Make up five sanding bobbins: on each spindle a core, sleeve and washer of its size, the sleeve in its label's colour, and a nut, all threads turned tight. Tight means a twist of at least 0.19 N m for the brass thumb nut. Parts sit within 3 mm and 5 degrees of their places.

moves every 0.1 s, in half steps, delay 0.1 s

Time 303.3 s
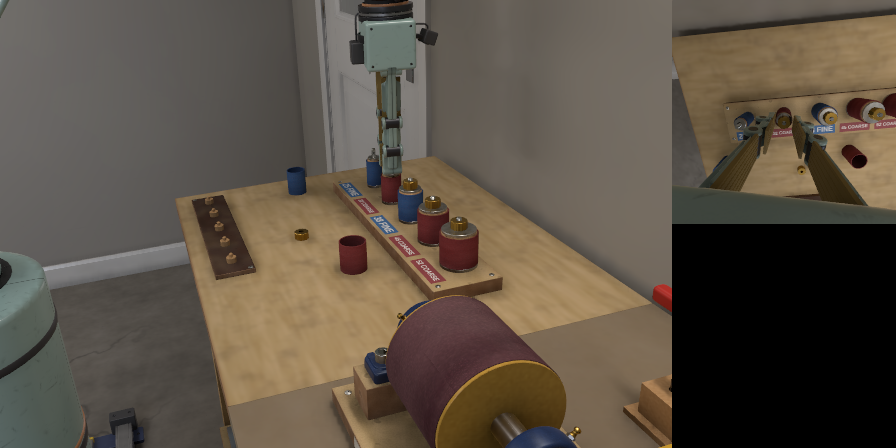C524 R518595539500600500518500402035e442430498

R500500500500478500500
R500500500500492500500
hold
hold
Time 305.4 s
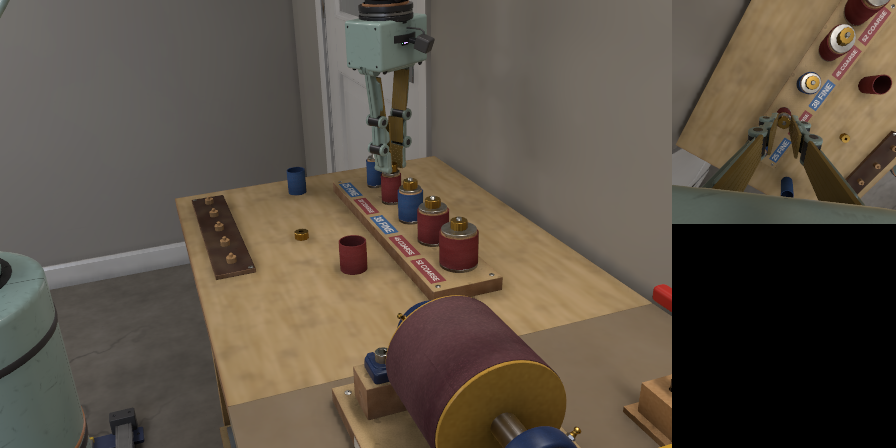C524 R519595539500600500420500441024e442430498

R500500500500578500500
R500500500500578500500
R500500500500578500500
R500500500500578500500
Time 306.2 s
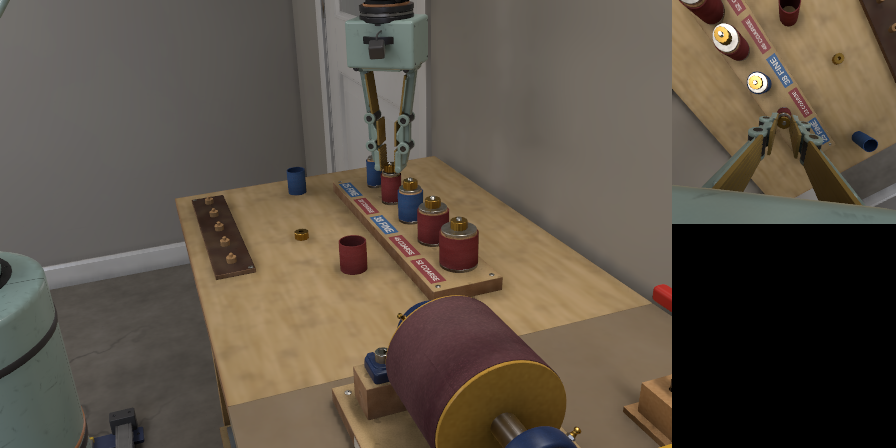C524 R519595539500600500416500554024e443431498

R500500500498578500500
R500500500500580498500
R500500500500582498500
R500500500500582500500
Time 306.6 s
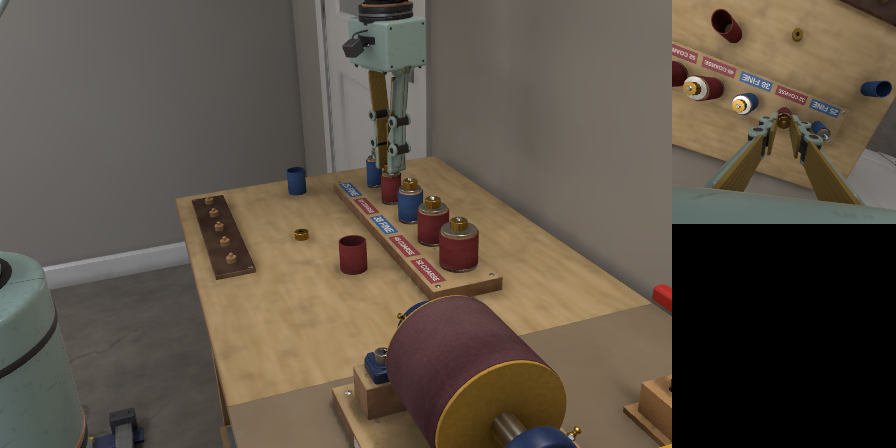C524 R519595539501600500462500593024e442430498

R500500500500580502500
R500500500500580500500
R500500500500582498500
R500500500500582500500
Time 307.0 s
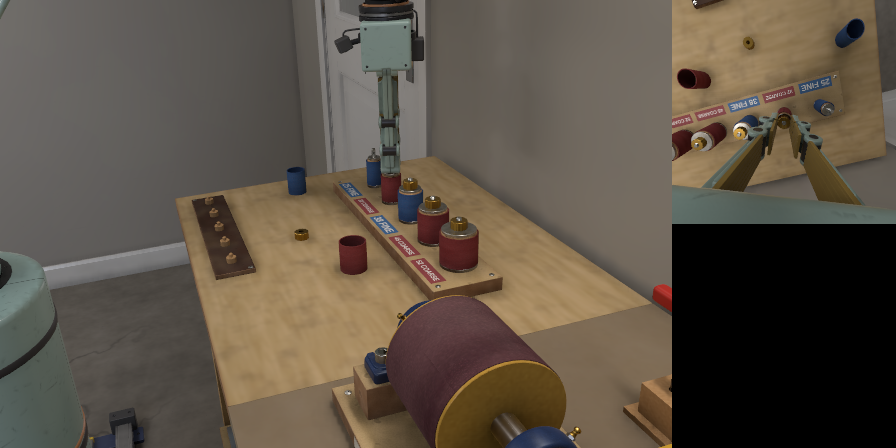C524 R519596539500600499524500597024e442430498

R500500500502582500500
R500500500502582500500
R500500500500582500500
R500500500500582500500
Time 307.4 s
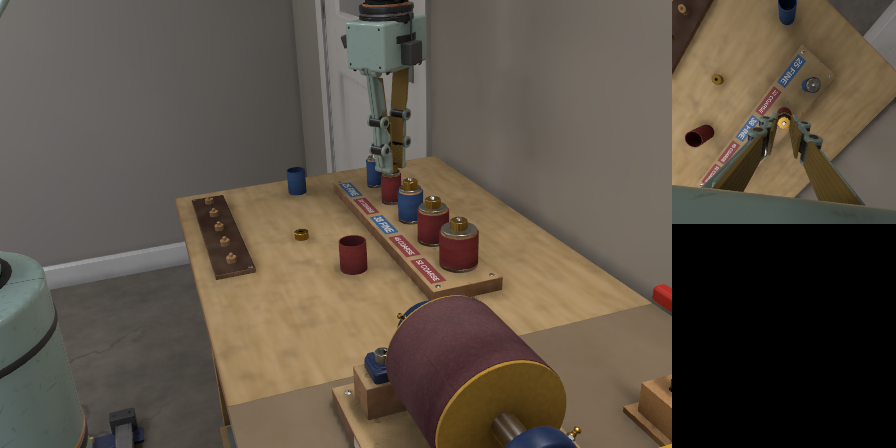C524 R519596539500600500577500564024e443431498

R500500500500580500500
R500500500500578500500
R500500500500578500500
R500500500500578500500
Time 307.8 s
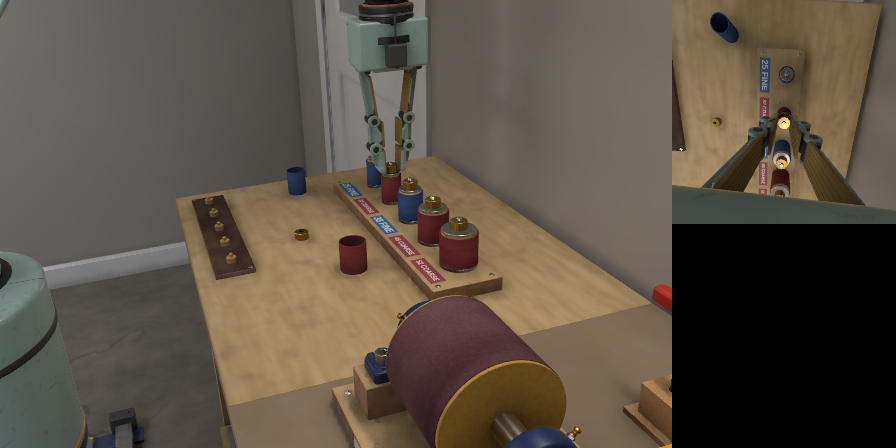C524 R519596539500600500600500509024e443431498

R500500500500578500500
R500500500500578500500
R500500500500574500500
R500500500500562500500
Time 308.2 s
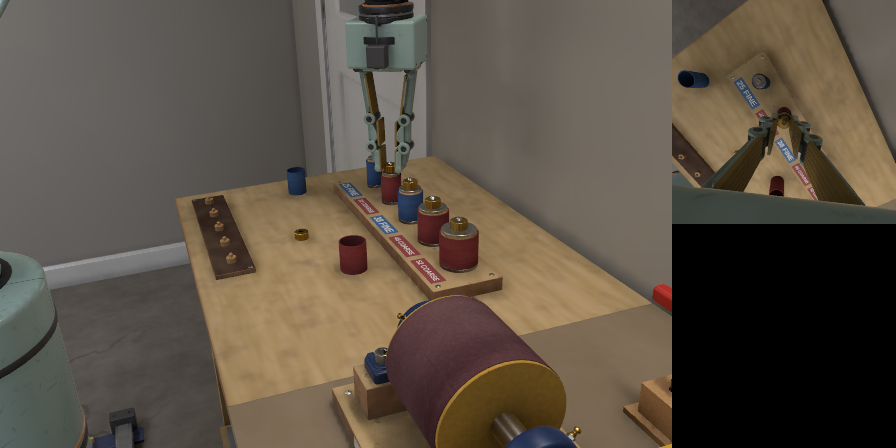C524 R519596539500600500588500452024e443431498

R500500500500552500500
R500500500500544500500
R500500500500534500500
hold
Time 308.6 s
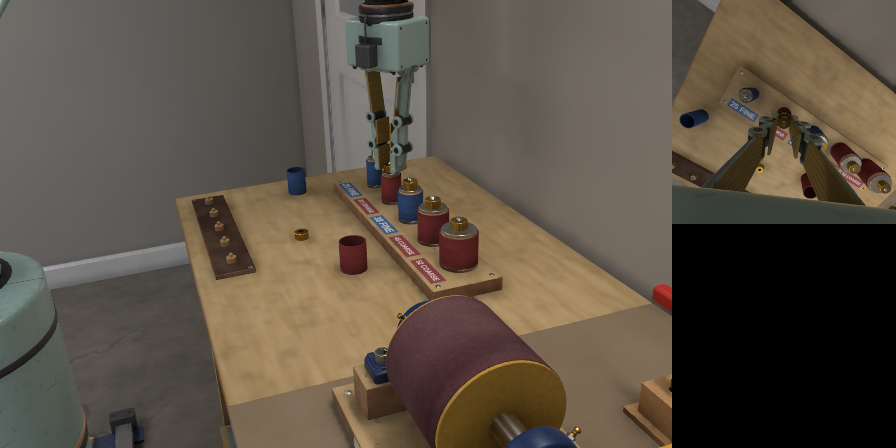C524 R518596539500600500566500425024e443430498

R500500500500504500500
hold
hold
R500500500500500500511
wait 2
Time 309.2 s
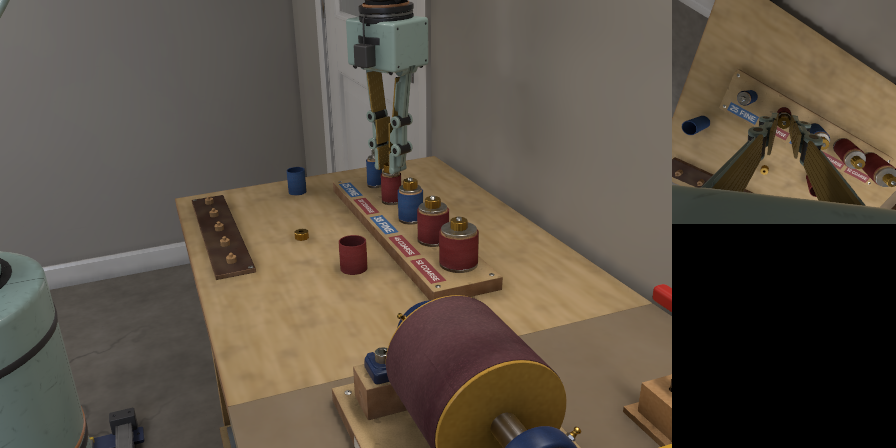C524 R518596539500600500565500424025e443430498

hold
R500500500500494500500
R500500500500476500500
R500500500500458500500
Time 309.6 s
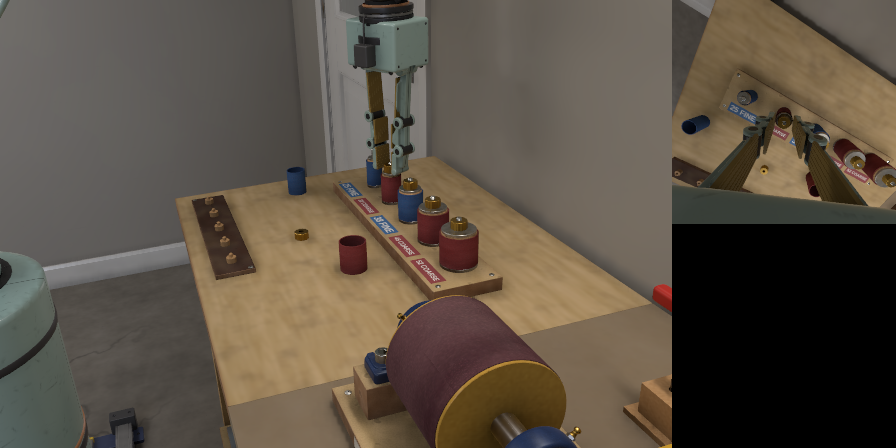C524 R518596539500600500568500426035e443430498

R500500500500440500500
R500500500500428500500
R500500500500422500500
R500500500500422500500
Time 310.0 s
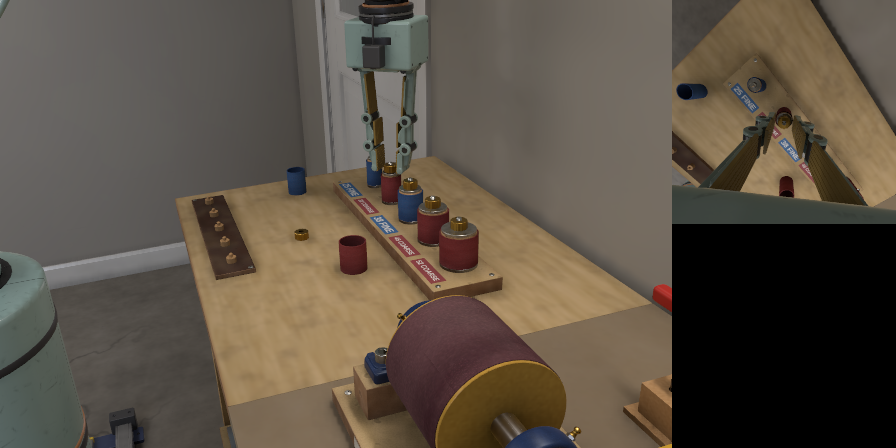C524 R518596539500600500594500466035e443431498

R500500500500420500500
R500500500500420500500
R500500500500422500500
R500500500500422500500
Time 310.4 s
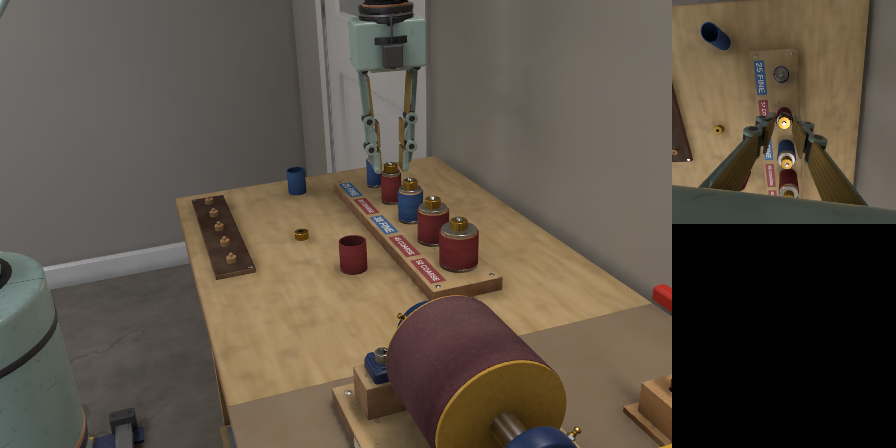C524 R518596539500600500596500527035e442430498

R500500500500420500500
R500500500500418500500
R500500500500420500500
R500500500500420500500
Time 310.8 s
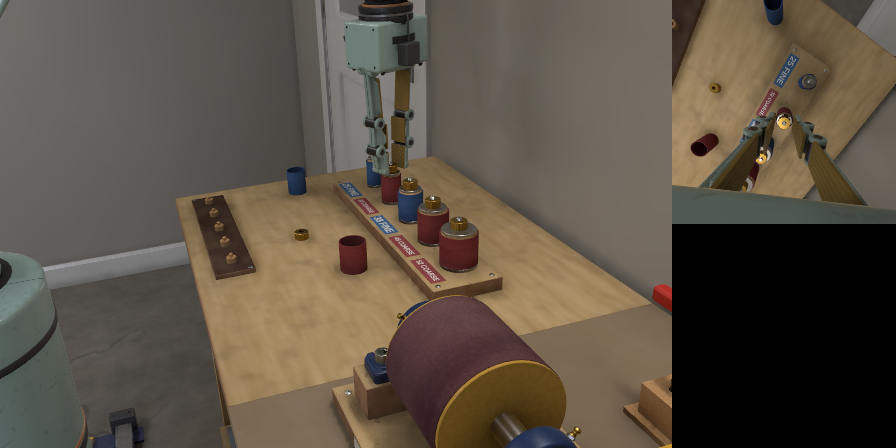C524 R518596539500600500563500578035e442430498

R500500500500418500500
R500500500500418500500
R500500500500418500500
R500500500500418500500
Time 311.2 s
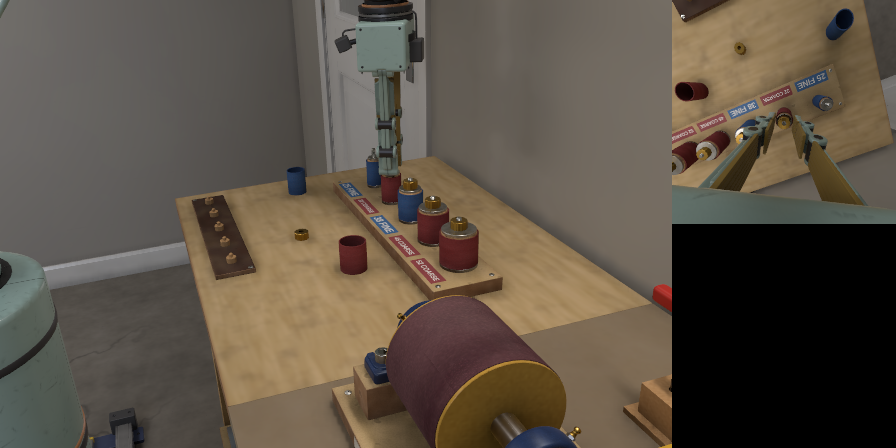C524 R518596539500600500505500600035e442430498

R500500500500420500500
R500500500500420500500
R500500500500418500500
R500500500500418500500
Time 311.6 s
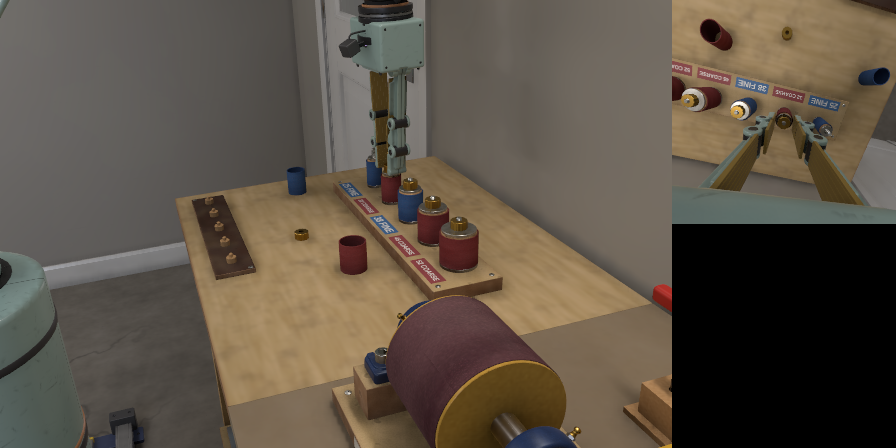C524 R518596539500600500445500584035e442430498

R500500500500420500500
R500500500500422500500
R500500500500424500500
R500500500500424500500
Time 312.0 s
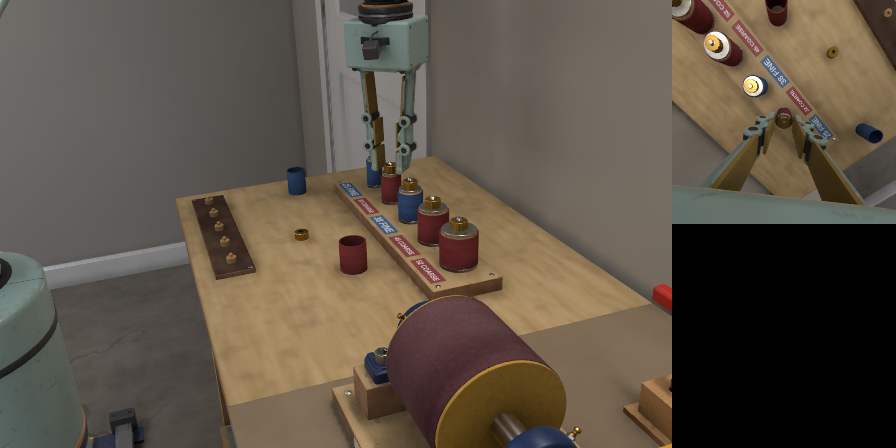C524 R518596539500600500407500537035e442430498

R500500500500422500500
R500500500500422500500
R500500500500422500500
R500500500500422500500
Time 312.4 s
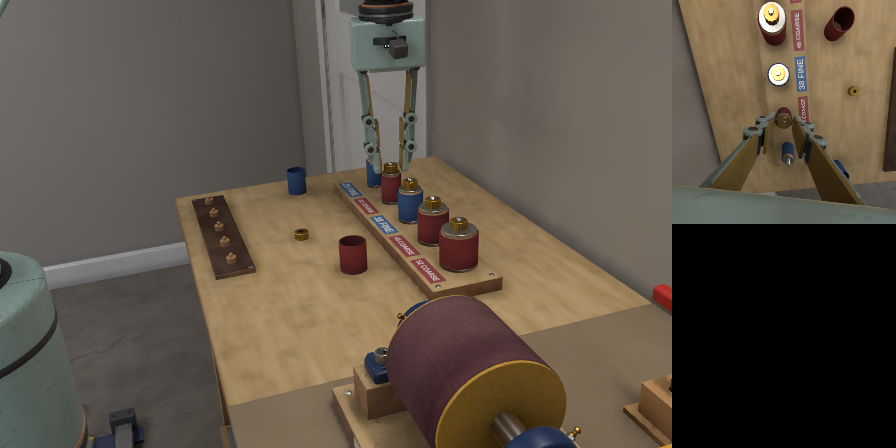C524 R518596539500600500403500478035e442430498

R502500500500422500500
R502500500500424500500
R500500500500424500500
R500500500500422500500
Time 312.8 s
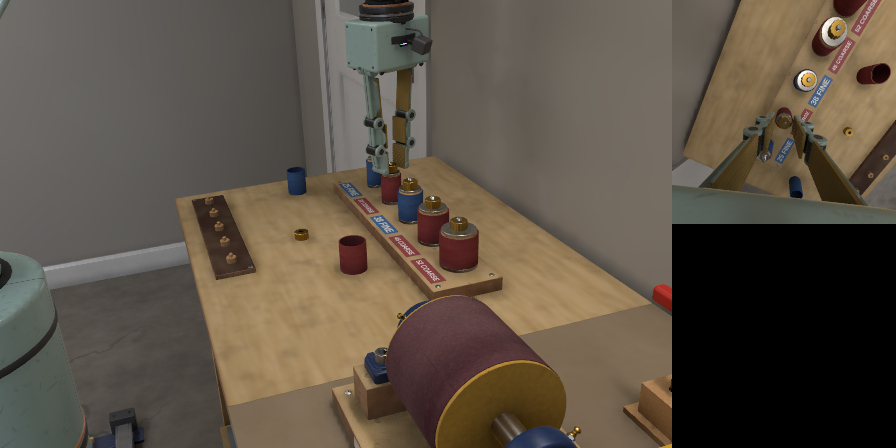C524 R519596539500600500432500427035e443431498

R500500500500422500500
R500500500500422500500
R500500500500426500500
R500500500500438500500
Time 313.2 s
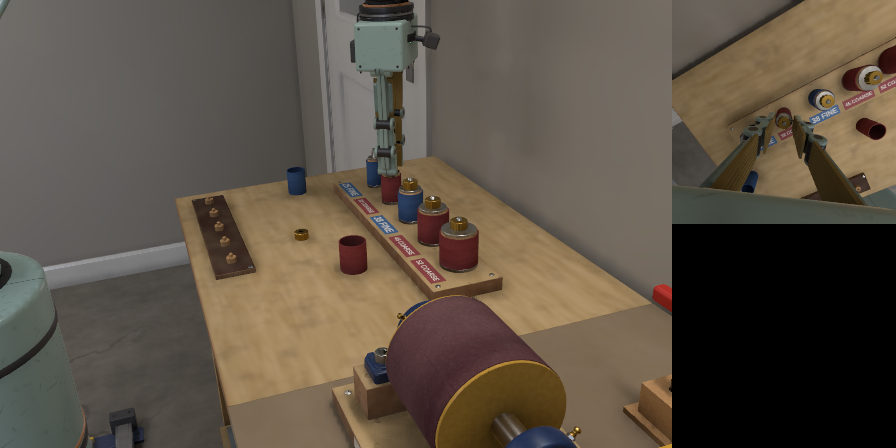C524 R519596539500600500485500401035e443431498

R500500500500450500500
R500500500500458500500
R500500500500466500500
hold
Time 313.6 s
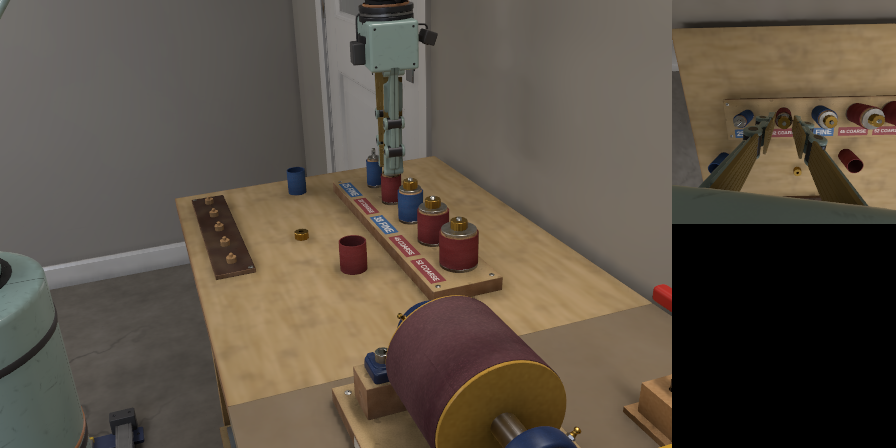C524 R519596539500600500523500403035e443431498

R500500500500496500500
hold
hold
R500500500500502500476
hold
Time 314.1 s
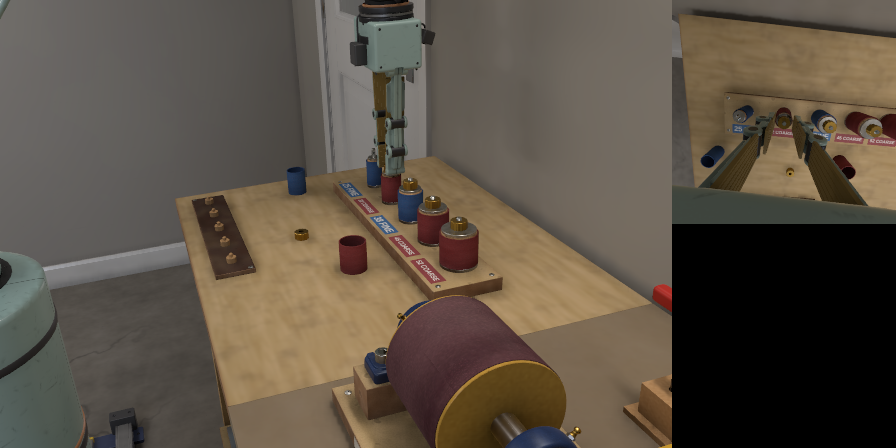C524 R519596539500600500527500404035e443431498

hold
hold
hold
hold
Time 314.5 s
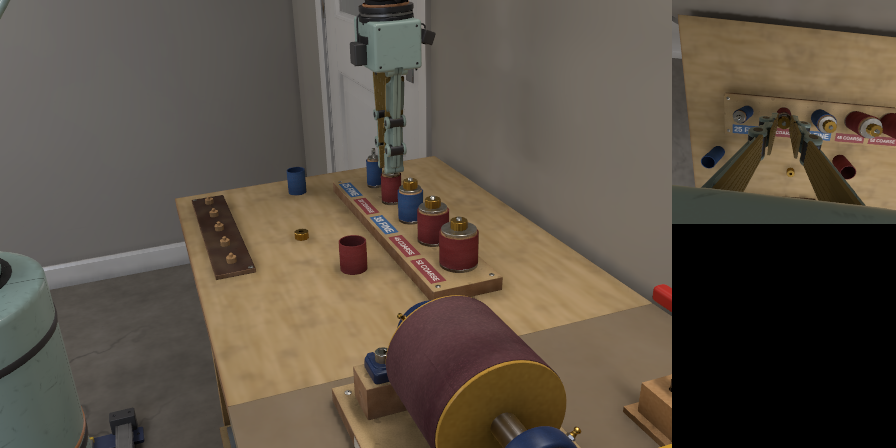C524 R519596539500600500527500404023e443431498

R500500500500504500500
R500500500500522500500
R500500500500542500500
R500500500500560500500
R500500500500574498500
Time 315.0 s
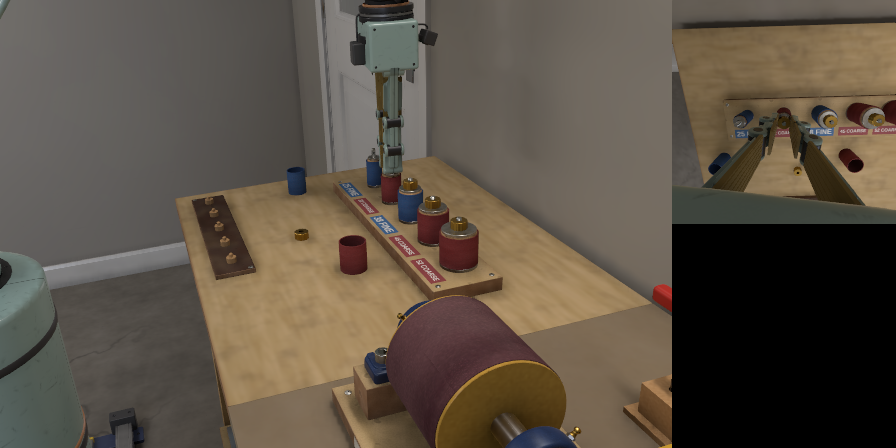C524 R519596539500600500505500400023e443431498

R500500500500578498500
R500500500500576500500
R500500500502576502500
R500500500502578500500
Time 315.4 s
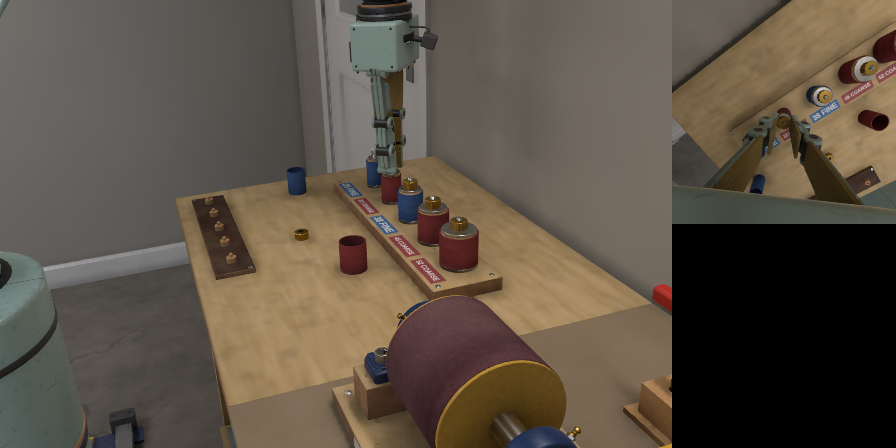C524 R519596539500600500448500415023e443431498

R500500500500578498500
R500500500498578500500
R500500500500578500500
R500500500502578500500
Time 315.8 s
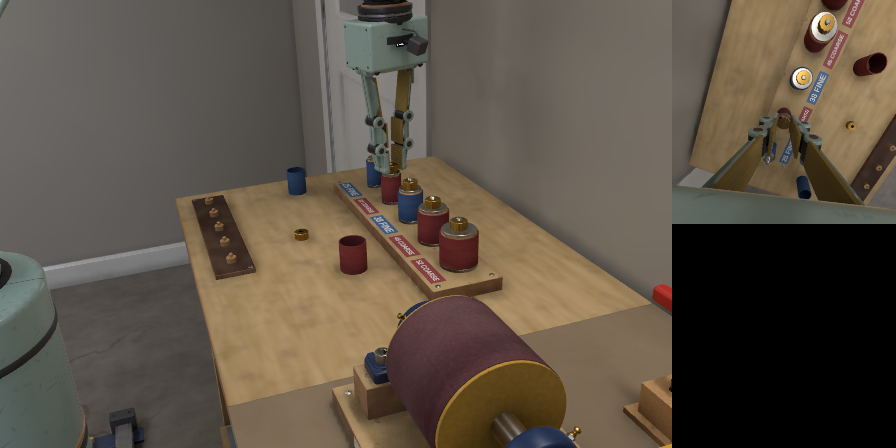C524 R519596539500600499409500459023e442431498

R500500500502578500500
R500500500500578500500
R500500500498576500500
R500500500500576500500
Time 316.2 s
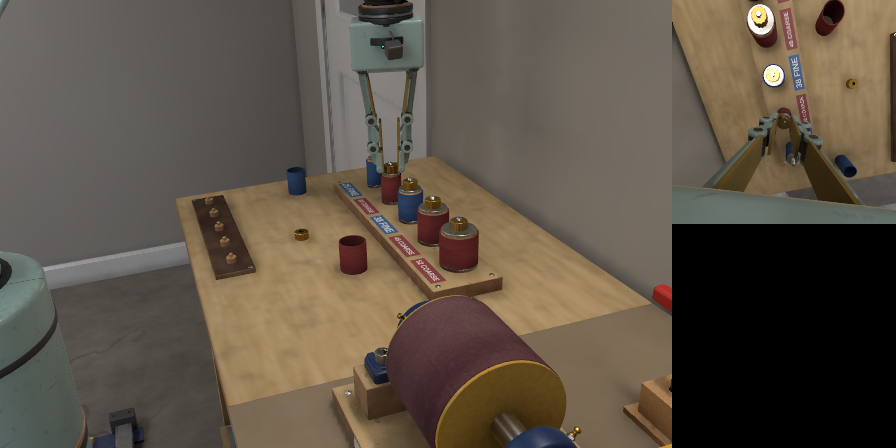C524 R519596539500600500402500518023e442431498

R500500500500570500500
R500500500500556500500
R500500500500546500500
R500500500500544500500
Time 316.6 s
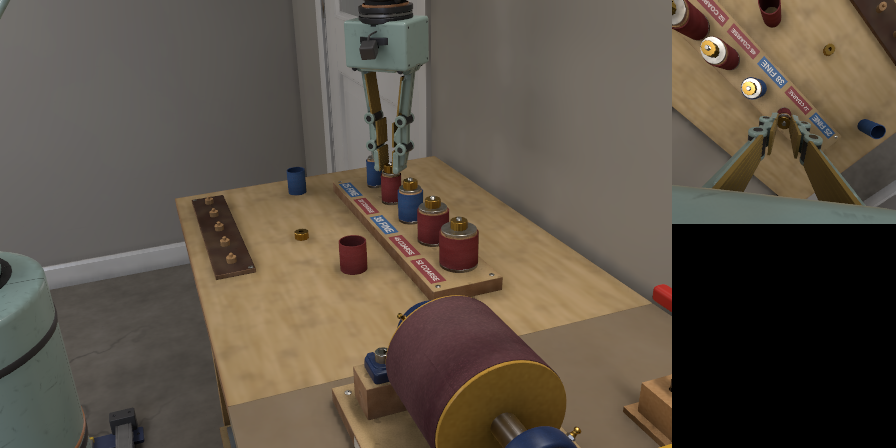C524 R518596539500600499421500562024e443431498

R500500500500546500500
R502500500500546500500
R500500500500544500500
R500500500500544500500
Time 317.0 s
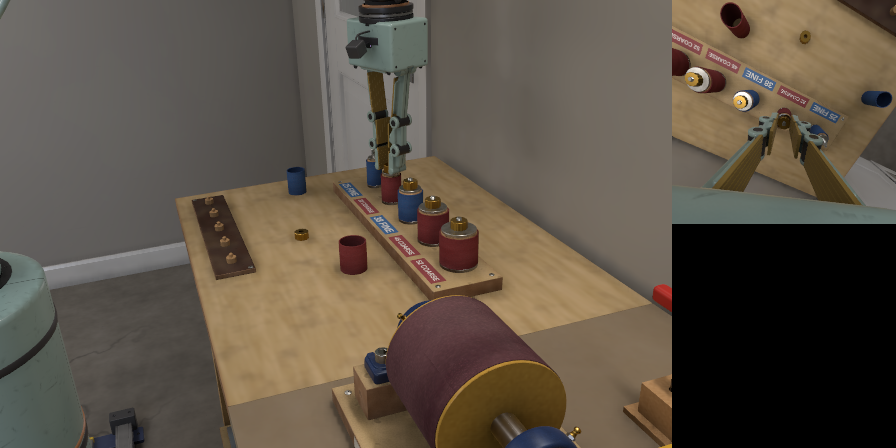C524 R519596539500600500447500585024e443431498

R500500500500546498500
R500500500500546498500
R500500500500544500500
R500500500500544500500
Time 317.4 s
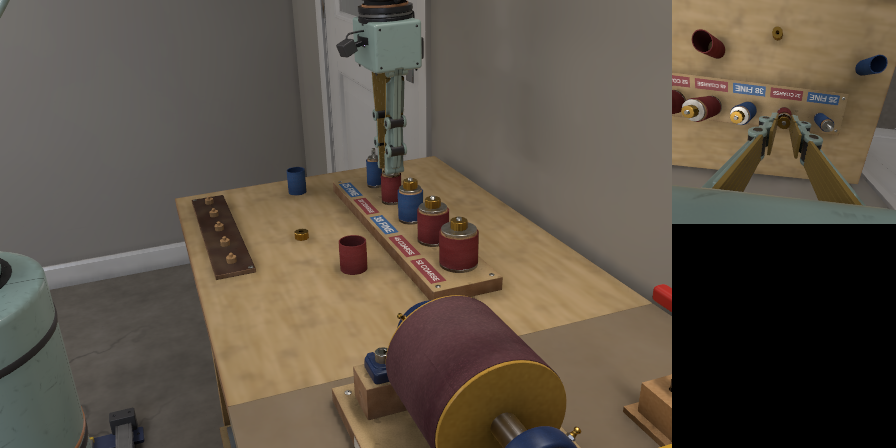C524 R519596539500600500478500598024e442430498

R500500500500544500500
R500500500500544500500
R500500500500544500500
R500500500500544500500
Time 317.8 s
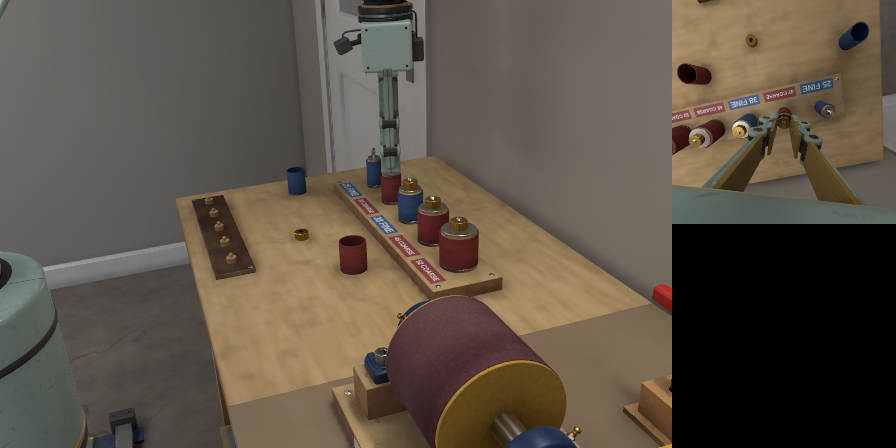C524 R519596539500600500512500599024e442431498

R500500500500544500500
R500500500500540500500
R500500500500534500500
R500500500500528500500
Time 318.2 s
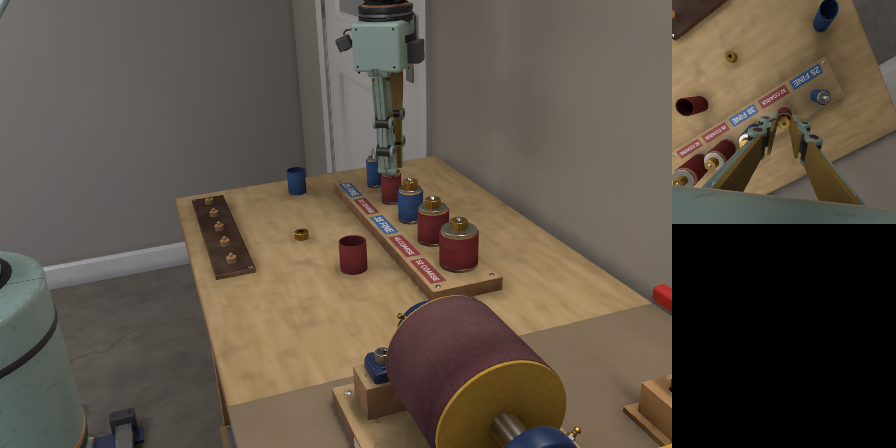C524 R519596539500600499542501591024e443431499

R500500500502520500500
hold
R500500500500502500500
hold
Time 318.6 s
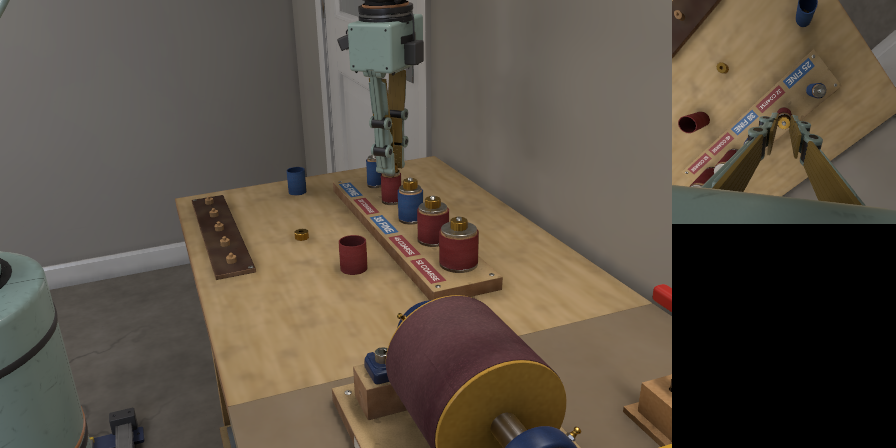C524 R519596539500600500552500585024e443431498

hold
R500500500500500500517
hold
hold
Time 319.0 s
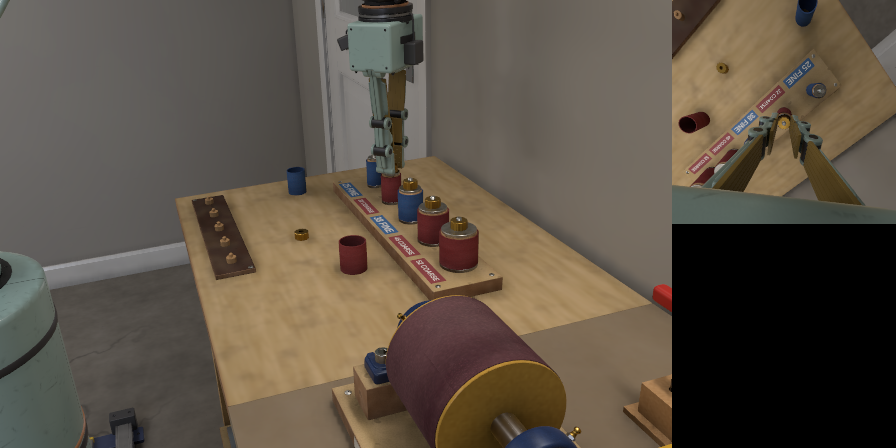C524 R519596539500600500552500585024e442430498

hold
hold
hold
R500488500
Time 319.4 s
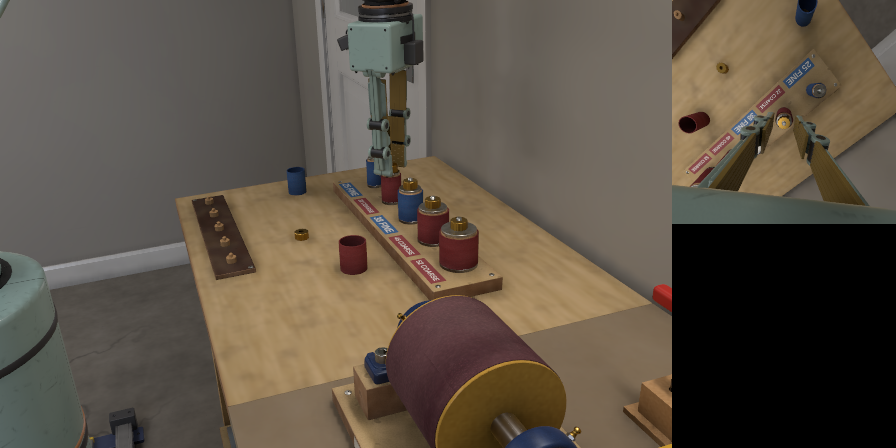C524 R519596539500600500552500585041e442431498

R496468499
R482462490500494500500
R460472478500486500500
R440492466500476500500
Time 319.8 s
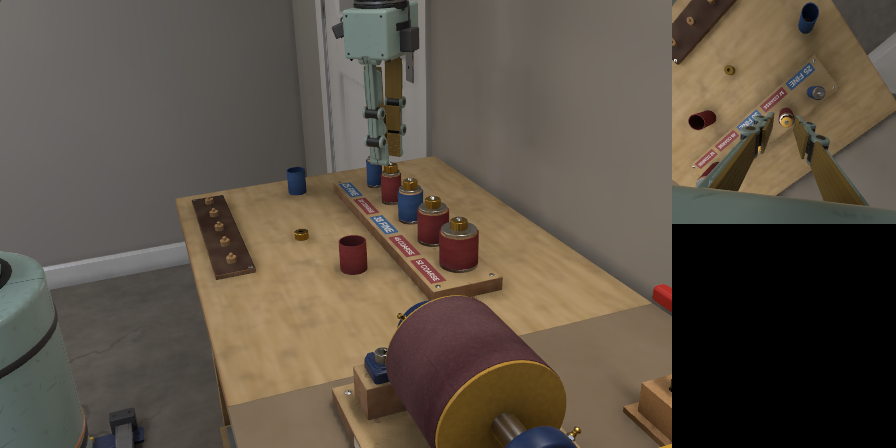C524 R514590536500600500548500588041e437426495

R427508459500468500500
R423522456500466502500
R421526456497466504500
R423528456497464504500
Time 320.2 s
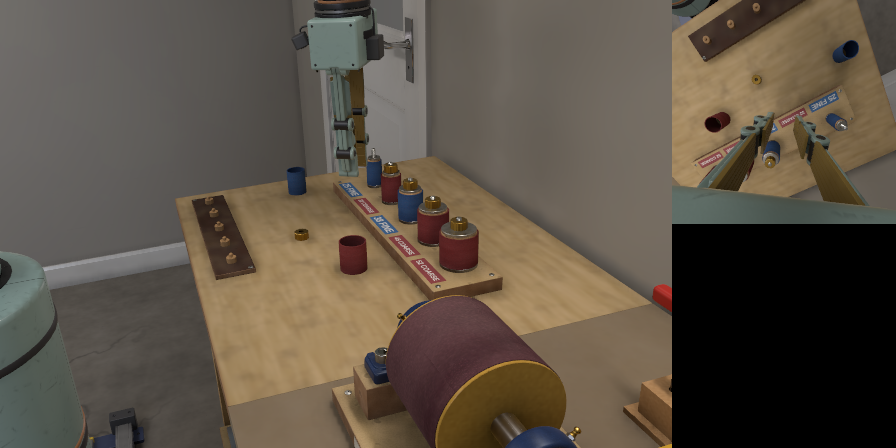C524 R498593527501600501524499597041e428420490

R423528458498464502500
R429526459500470502500
R436522465499478504500
R454518475497488504500
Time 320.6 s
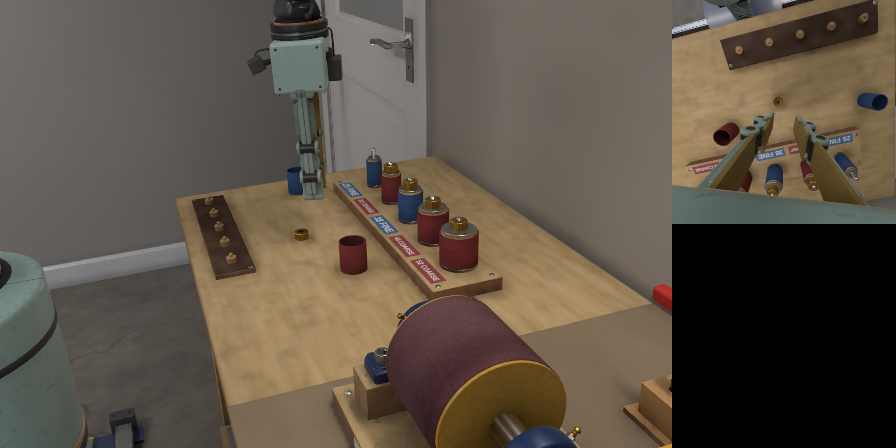C524 R482599518501600501501499600041e423416487

R472510486
R487504493
hold
R500500500500500502500
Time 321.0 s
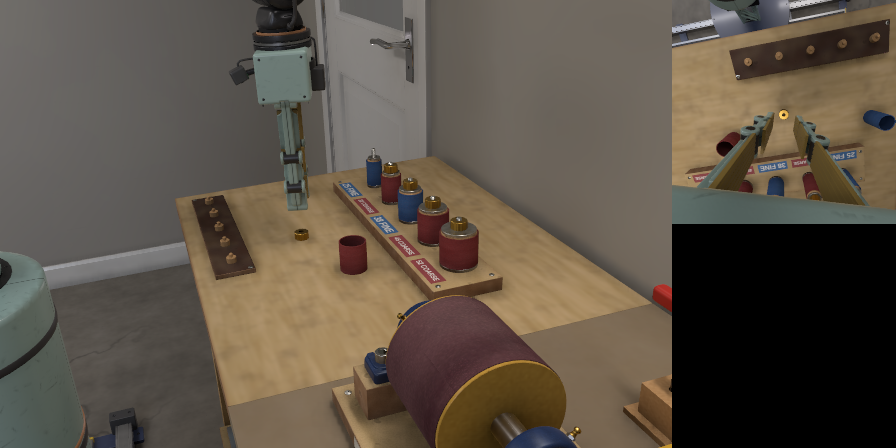C524 R478600516501600500499500600041e422416487

hold
hold
hold
R500516500
R500532500
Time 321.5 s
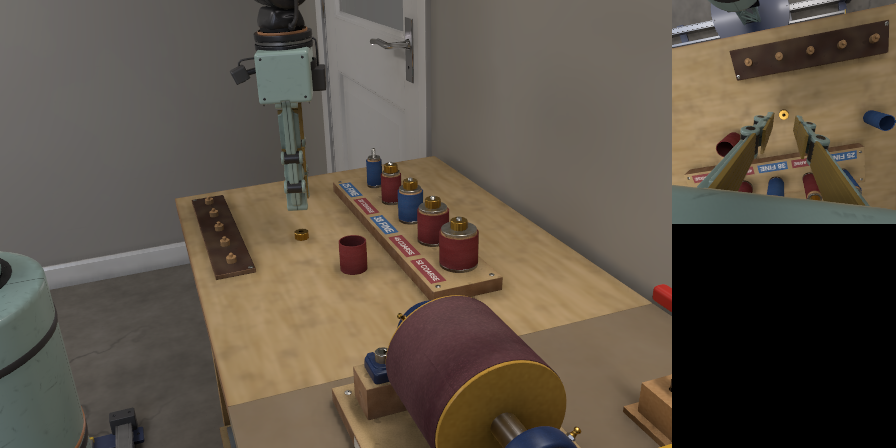C524 R478601516500600500499500600041e423417487

R502548500
R500554500
R502550500
R498536500
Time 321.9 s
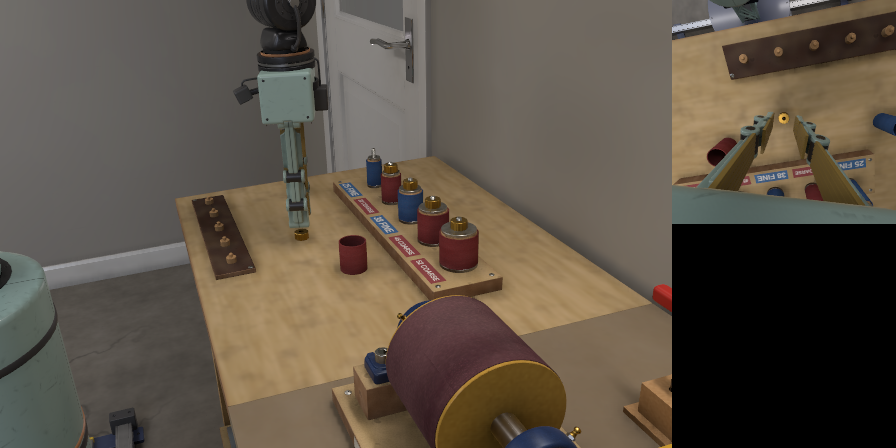C524 R478612516500600500499500600041e432422492

R498522500
R500512500
R500504500
hold
